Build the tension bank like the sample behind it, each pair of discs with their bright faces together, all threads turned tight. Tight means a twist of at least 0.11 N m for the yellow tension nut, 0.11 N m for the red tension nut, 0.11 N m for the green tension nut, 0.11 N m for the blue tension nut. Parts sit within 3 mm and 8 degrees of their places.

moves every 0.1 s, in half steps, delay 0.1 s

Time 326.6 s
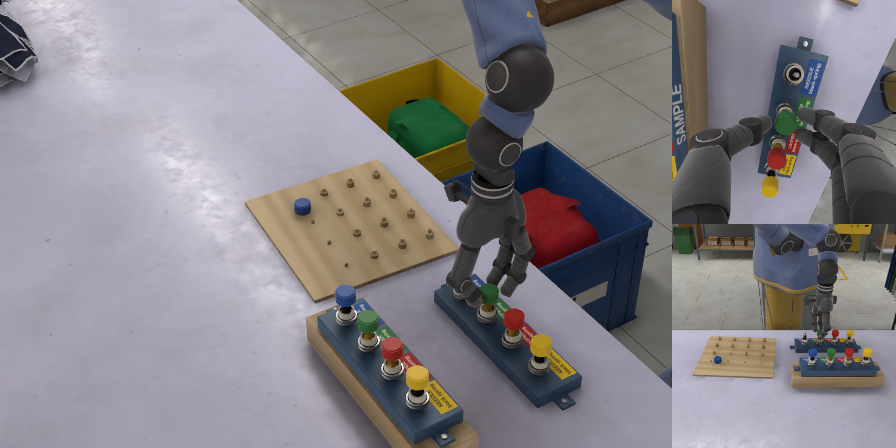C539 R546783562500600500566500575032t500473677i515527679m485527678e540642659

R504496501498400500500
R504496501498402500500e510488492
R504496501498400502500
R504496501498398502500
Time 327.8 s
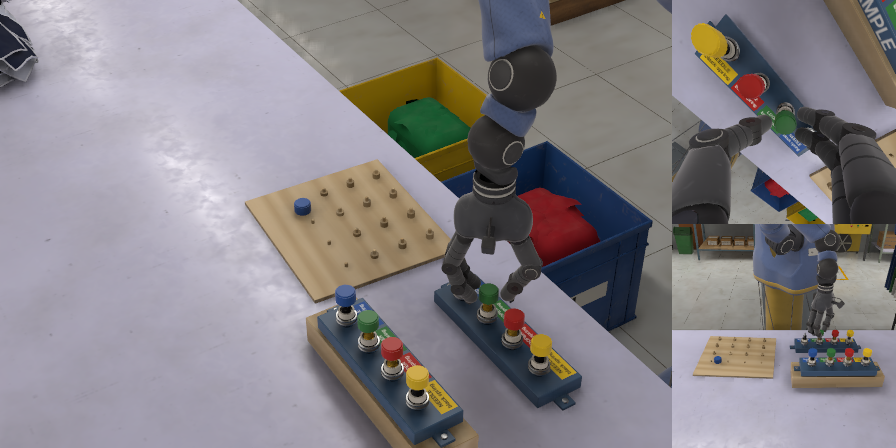C539 R547783563500600500400500508031t500473677i515526679m485526678e553627651

R504496501500444500500i500494500e464536519
R502500502498470498500t500506500i500495500m500495500e464538519
R502498502500488500500t500501500i500499500m500495500
Ri500501500m500495500
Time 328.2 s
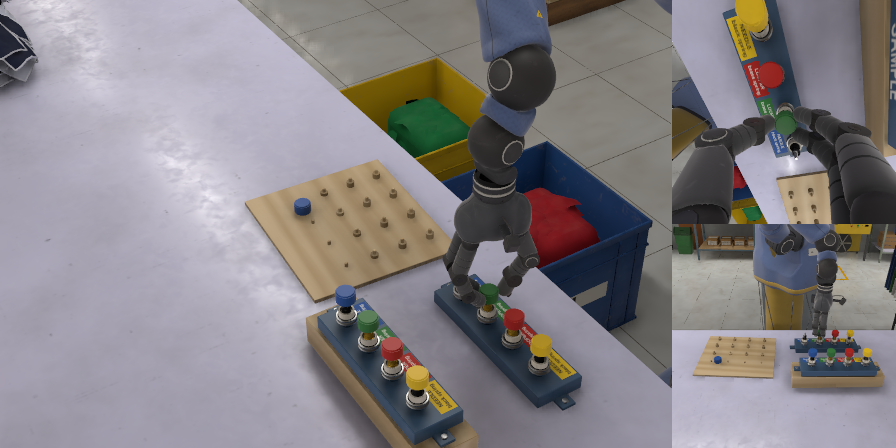C539 R547783563500600500402500481022t500477678i515521678m485521678e549631655

Rt500503499i500498500m500499500
R502498500500504500500t500508497i500494498m500497498
R502498500500528500500t500510496i500491497m500494497
R502498500500560500500t500510496m500493497
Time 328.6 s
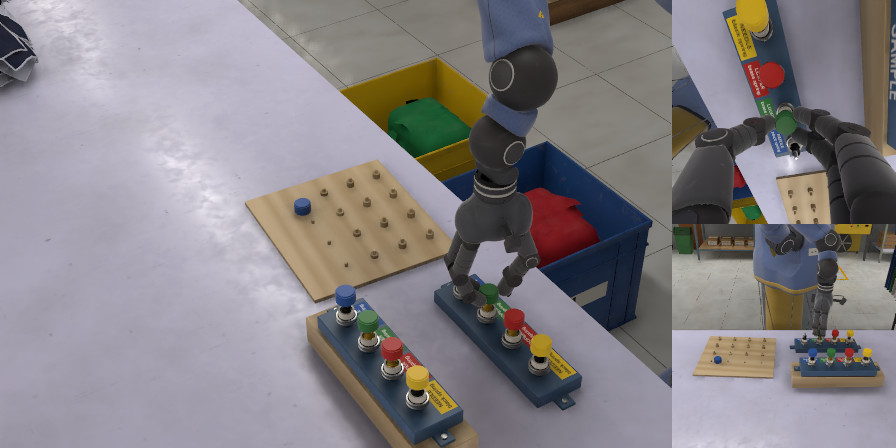C539 R547783562500600500400500494019t500478677i515520678m485520678e548631654

R502496500500582500500t500510497m500493498
R502496498500594500500t500511497i500492498m500493498
R502496500500598500500t500512496m500492498e473532511
R502496498500598500500t500513495i500491497
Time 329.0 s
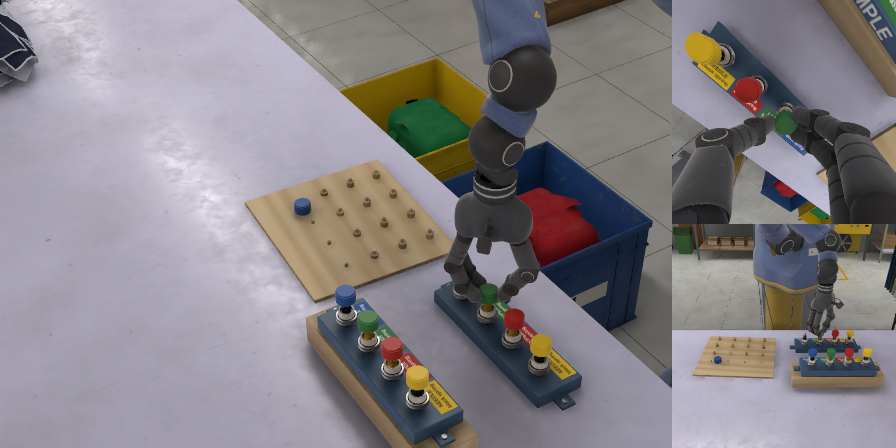C539 R547783562500600500414500550019t500479677i515520678m485520678e544636657

R500496500502600500500m500491497
R500496500502600500500m500492497
R500496500502598500500
R500496500500598500500
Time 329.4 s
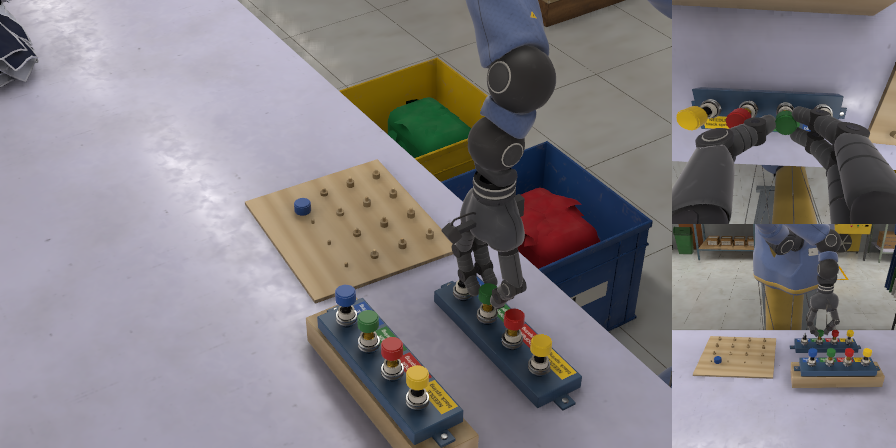C539 R546783562500600500477500597018t500479677i515519678m485519678e540641659

R500496502500600500500e477532512
R500496502502600500500
R500496502502600500500
R502496502502600500500
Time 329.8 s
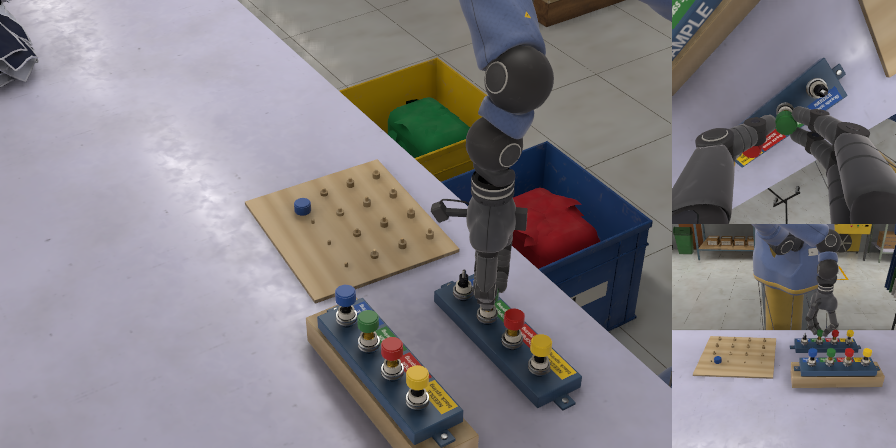C539 R546783562500600500539500592018t500479677i515519678m485520678e537646661

R502496502500598500500
R501496504500598500500
R501496504502598500500e482528507
R501496504502600500500
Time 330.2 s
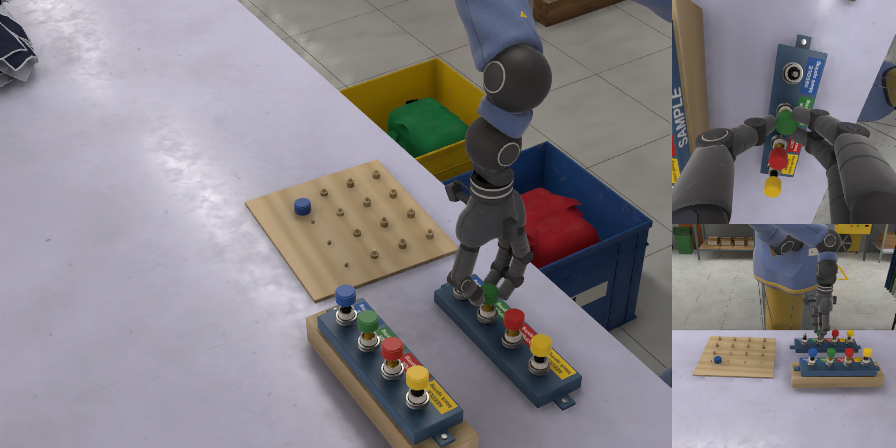C539 R546783562500600500590500544018t500479677i515519678m485520678e534650663

R502496502502600500500
R503496505502598500500
R504496503502598500500e476540508
R504496503500598500500
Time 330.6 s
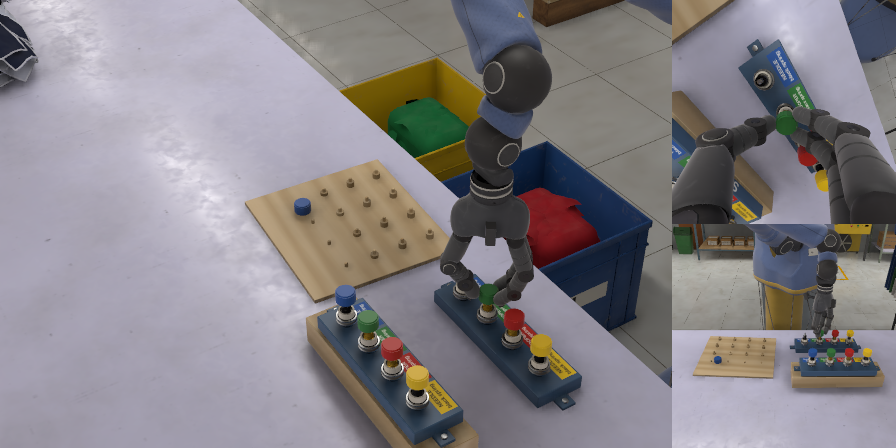C539 R545783563500600500594500465018t500479676i515520678m485520678e531655664

R504496503500600500500
R505496503500600500500
R506496501500598500500e489522504
R504496501500598498500
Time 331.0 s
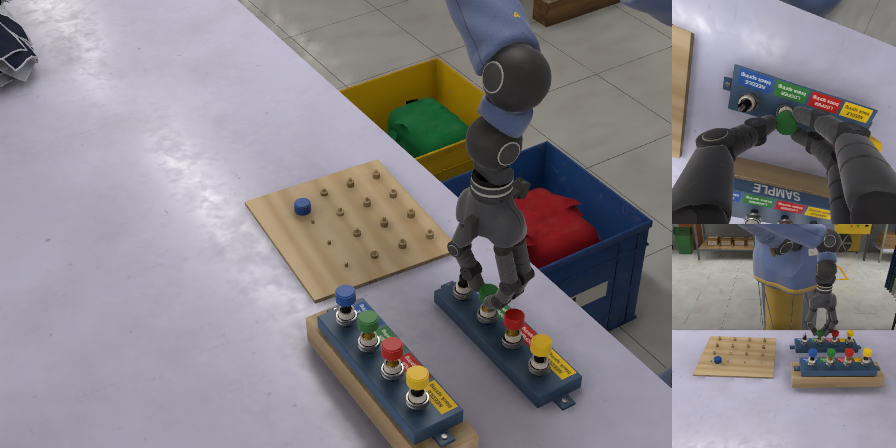C539 R546783563500600500555500416018t500480676i515520678m485520678e528660666

R504496501502600498500
R504496501502600500500e489520502
R504496501500598500500
R504496499500598500500
